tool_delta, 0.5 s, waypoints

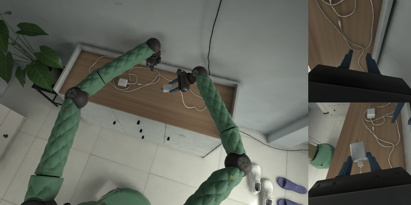R 81 1130 591, -71 71 -2, -3 0 100, 44. L -28 1135 748, 0 100 -1, 44 1 90, 40. Camera 2011, -2 92 40, 100 2 0

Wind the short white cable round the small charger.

R461438408489500511490 L449520554499500525500
